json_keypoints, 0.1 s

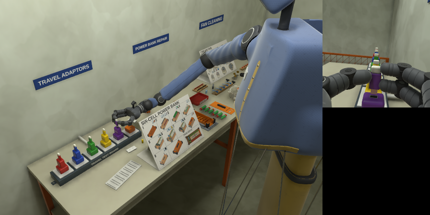R 827 -249 170, 63 78 1, 78 -63 3, 12, tips 0 -19 157, 15 15 159, -15 16 159. Base. Camera 441 1088 1134, 7 -84 -54, -100 -7 -1
{"arm": {"points": [752.4, -342.4, 168.5, 814.9, -238.7, 169.8, 840.1, -258.9, 170.7], "thumb": [0.0, -19.2, 157.5], "index": [15.2, 15.5, 159.1], "middle": [-15.2, 15.7, 159.4]}, "base": [0.0, 0.0, 0.000]}

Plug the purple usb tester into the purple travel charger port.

{"arm": {"points": [753.2, -344.2, 164.9, 819.7, -243.8, 165.4, 835.4, -256.2, 166.0], "thumb": [0.0, -7.7, 150.9], "index": [15.2, 4.6, 153.2], "middle": [-15.2, 5.7, 154.9]}}
